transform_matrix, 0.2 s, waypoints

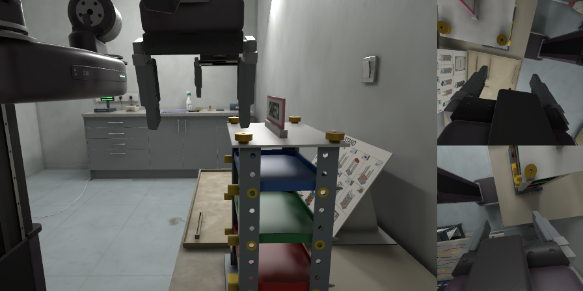R 334 -226 411, 0 30 -96, 100 1 1, 94. L 358 175 430, 1 -25 -97, -100 -1 -1, 94. Base. Camera 358 -565 444, -1 98 -20, 100 0 -1
right matrix: -0.012 1.000 0.004 0.334 0.955 0.010 0.296 -0.226 0.296 0.008 -0.955 0.411; gripper: 0.094
left matrix: 0.009 -1.000 0.009 0.358 -0.968 -0.011 -0.252 0.175 0.252 -0.006 -0.968 0.430; gripper: 0.094
base: 0.000 0.000 0.000

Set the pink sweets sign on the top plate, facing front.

right matrix: -0.012 1.000 0.004 0.334 0.956 0.010 0.294 -0.226 0.294 0.007 -0.956 0.411
left matrix: 0.010 -1.000 0.005 0.328 -0.958 -0.011 -0.288 0.206 0.288 -0.002 -0.958 0.408
